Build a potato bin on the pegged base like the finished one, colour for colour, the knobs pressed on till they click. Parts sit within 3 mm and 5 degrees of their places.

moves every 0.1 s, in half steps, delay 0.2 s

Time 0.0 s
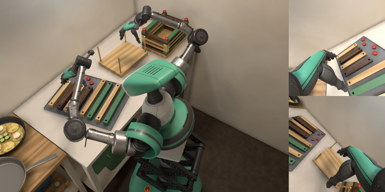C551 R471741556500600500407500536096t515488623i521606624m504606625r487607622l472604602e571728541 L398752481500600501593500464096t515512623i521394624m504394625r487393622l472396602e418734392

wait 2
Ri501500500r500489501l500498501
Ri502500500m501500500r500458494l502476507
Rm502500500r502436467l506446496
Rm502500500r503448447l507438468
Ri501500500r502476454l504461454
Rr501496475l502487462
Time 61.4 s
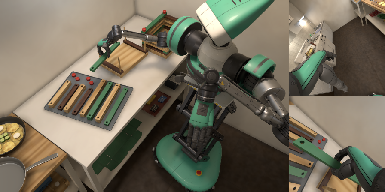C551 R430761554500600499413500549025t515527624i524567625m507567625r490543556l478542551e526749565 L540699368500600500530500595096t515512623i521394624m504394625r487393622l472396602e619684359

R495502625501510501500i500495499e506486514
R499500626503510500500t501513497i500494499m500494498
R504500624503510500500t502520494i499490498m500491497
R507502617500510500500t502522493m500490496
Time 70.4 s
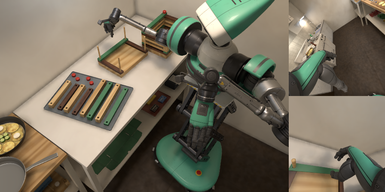C551 R433763599499600502443498582043t515518624i524576625m507576625r490540566l479539560e526748565 L540699368500600500530500595096t515512623i521394624m504394625r487393622l472396602e619684359

R488526384497476500500e508514488
R490528386499476499500
R487528386500476500500
R487532386499476501500
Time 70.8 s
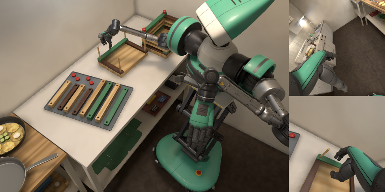C551 R430769573499600501430499571043t515518624i524576625m507576625r490540566l479539560e527752562 L540699368500600500530500595096t515512623i521394624m504394625r487393622l472396602e619684359

R487532386497476500500
R487534389499476499500e484506488
R487534389500476500500e481504488
R490534389500476500500e478506483
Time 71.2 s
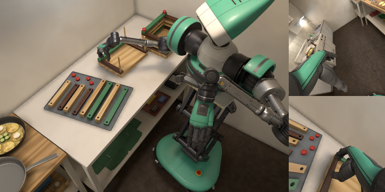C551 R428776549499600500418499557043t515518624i524576625m507576625r490540566l479539560e525754559 L540699368500600500530500595096t515512623i521394624m504394625r487393622l472396602e619684359

R489532387497478500500e472508477
R487534389497478500500
R487534389500484500500
R487532389500490500500
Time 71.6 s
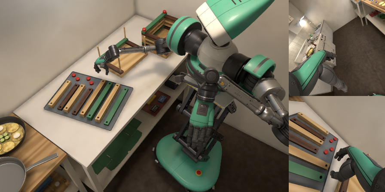C551 R426783527500600500410500544043t515518624i524576625m507576625r490540566l479539560e521755556 L540699368500600500530500595096t515512623i521394624m504394625r487393622l472396602e619684359

R489530396
R491528408
R494520432
R496512456
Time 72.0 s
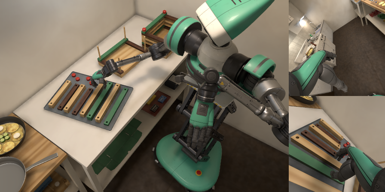C551 R423791501500600501407500536043t515518624i524576625m507576625r490540566l479539560e511759543 L540699368500600500530500595096t515512623i521394624m504394625r487393622l472396602e619684359

R499506480
hold
hold
hold
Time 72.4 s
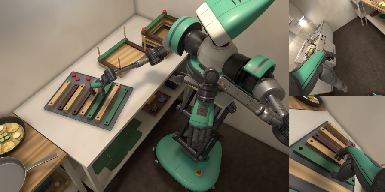C551 R422794493500600500407500536043t515518624i524576625m507576625r490540566l479539560e509759539 L540699368500600500530500595096t515512623i521394624m504394625r487393622l472396602e619684359

hold
R501504499
R506512497
R507522498499498501500
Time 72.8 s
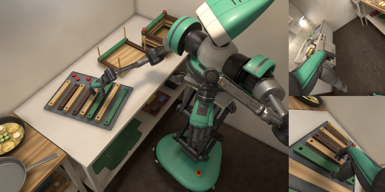C551 R422794493500600500407500536043t515518624i524576625m507576625r490540566l479539560e509760539 L540699368500600500530500595096t515512623i521394624m504394625r487393622l472396602e619684359

R507528498
R503534500
R501536501
R501524501
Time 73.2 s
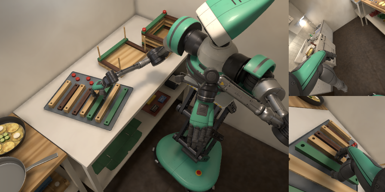C551 R423799492499600499407500536043t515518624i524576625m507576625r490540566l479539560e511761539 L540699368500600500530500595096t515512623i521394624m504394625r487393622l472396602e619684359

R501508499
hold
hold
R499508501t500502500i500498500m500499500
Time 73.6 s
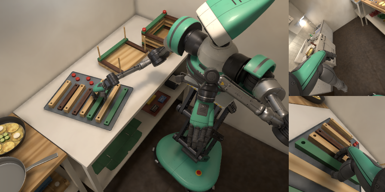C551 R424803492499600499407499536042t515518624i524576625m506575625r490540566l479539560e512761539 L540699368500600500530500595096t515512623i521394624m504394625r487393622l472396602e619684359

R499512501t500507500i500493500m500496500
R500512500t500510500i500490500m500497501
R500510500500500497500t500504500i500496500m500497501
Rt500503500i500501500m500497501
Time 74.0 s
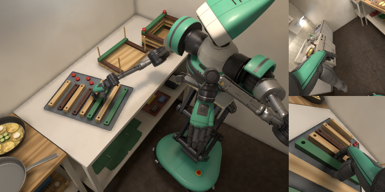C551 R423803492498600499407499536035t515522624i524572625m506572624r490540566l479539560e512761539 L540699368500600500530500595096t515512623i521394624m504394625r487393622l472396602e619684359

Rt500498500m500496500
Rm500496500
Rt500499500m500501500
Rt501513497i499494499m500496499r500500499l500500499
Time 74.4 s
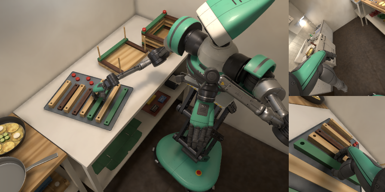C551 R423803492498600500407498536031t515524624i524571625m506569625r490540566l479539560e512761539 L540699368500600500530500595096t515512623i521394624m504394625r487393622l472396602e619684359

Rt502526492i498488497m500491496r500500497l501500497
Rt503533488i498484496m499486495
Rt503529489m499485495r500500497
Rt502523492i499488497m499488496l500500498
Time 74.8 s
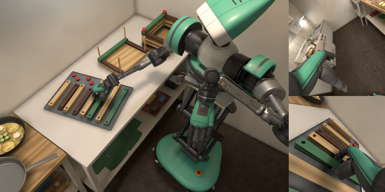C551 R423803492498600500407498536024t516529623i523569625m506568624r490540563l479539557e512761539 L540699368500600500530500595096t515512623i521394624m504394625r487393622l472396602e619684359

R501508501t501509498i500495499m500495499r500501500l500501500
R501504501t500499500i500501500m501501500r500500501l500500501
R500502503t500499500i500502500m501502500r500500502
R500498503t500499500i500502500m500503500
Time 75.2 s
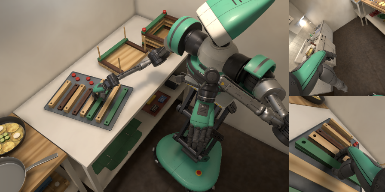C551 R423803492498600500407499536026t516528624i524569625m506568624r490541563l479540557e512761539 L540699368500600500530500595096t515512623i521394624m504394625r487393622l472396602e619684359

R499482501t500498500i500503500m500503500e492492506
R499464501i500503500
R494454500i500502500
R492458503t500496500r500500501l500500501
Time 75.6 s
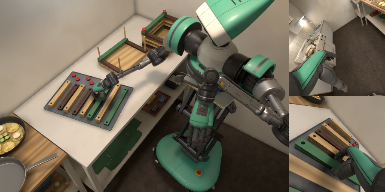C551 R423800492499600499407500536032t516525624i523572625m506572624r490540564l479539558e511760540 L540699368500600500530500595096t515512623i521394624m504394625r487393622l472396602e619684359

R493474502t500495500m500501501
R496490502i500501500m500502501r500500502l500500502
R499498501
Rt500498500
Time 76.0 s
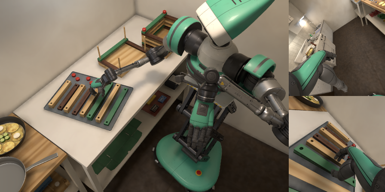C551 R422794493500600499407500536037t515521624i524573625m506573625r490540565l479539559e509759539 L540699368500600500530500595096t515512623i521394624m504394625r487393622l472396602e619684359

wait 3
R504506498
R506512497500502500500
R506520497
R504528498500502500500
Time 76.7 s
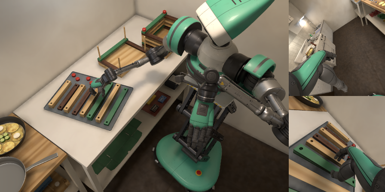C551 R422795493500600499407500536040t515519624i524574625m506574625r490540566l479539560e510760539 L540699368500600500530500595096t515512623i521394624m504394625r487393622l472396602e619684359

R503536500
R503536500
R503522500
R501508501
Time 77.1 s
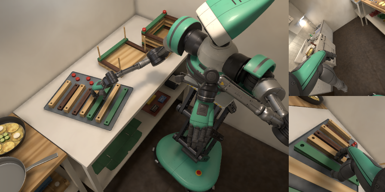C551 R423801492500600499407500537040t515519624i524574625m506574625r490540566l479539560e512761539 L540699368500600500530500595096t515512623i521394624m504394625r487393622l472396602e619684359

hold
hold
R500506500t500502500i500498500m500498500
R500512500t500504500i500496500m500495500
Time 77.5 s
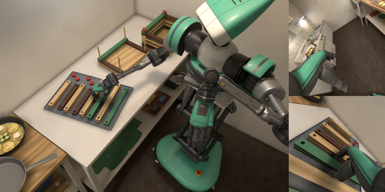C551 R423803492500600499407500537040t515519624i524574625m506574625r490540566l479539560e512761539 L540699368500600500530500595096t515512623i521394624m504394625r487393622l472396602e619684359

hold
Rt500504500i500496500
Rt500503500i500496500m500496500
Rt500503500m500496500
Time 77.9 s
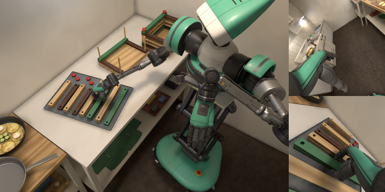C551 R423803492498600500407499537032t515523624i524570625m506570625r490540566l479539560e512761538 L540699368500600500530500595096t515512623i521394624m504394625r487393622l472396602e619684359

Ri500497501m500500501
Rt500505499i500499500m500499500
Rt501518495i499493498m500495498r500500498l500500498
Rt503529490i498487495m500488495r500500497l501500497
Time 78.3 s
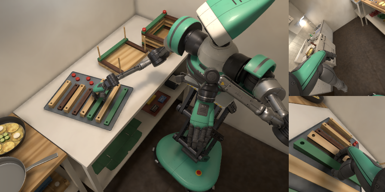C551 R423803492498600500407499537028t515524624i524567626m506567625r490540566l479539560e512761538 L540699368500600500530500595096t515512623i521394624m504394625r487393622l472396602e619684359

Rt503531489i498486495m499487495
Rt503531488i498485495m499486495r500500497l501501497
Rt503531488r500500497
Rt501518495i499492498m500492498r500500499l500500499
